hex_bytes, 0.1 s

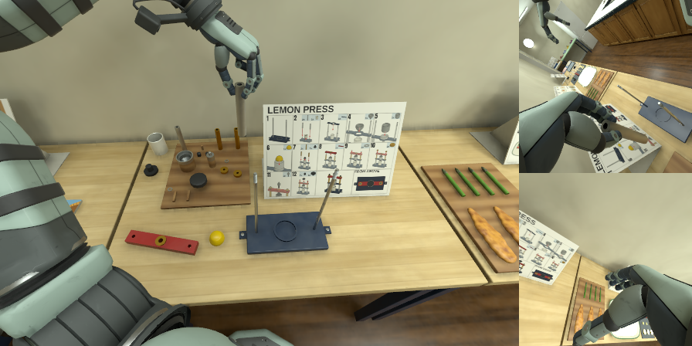R 398 103 244, 0 100 0, 44 0 90, 81, tips 13 -10 103, 18 89 104, 3 90 105, -11 90 102. L -35 212 381, 0 100 0, -98 0 18, 11, tips 13 -26 104, 19 -48 105, 6 -50 105, -8 -36 47. Base. Head 26 49. Camera 1478, 0 76 65, 100 0 0

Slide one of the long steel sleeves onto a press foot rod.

8008008008008008000008008008008008008008008008008008008008D87648107F58068C2FFF800800800800800800800800800800800800800800800800800
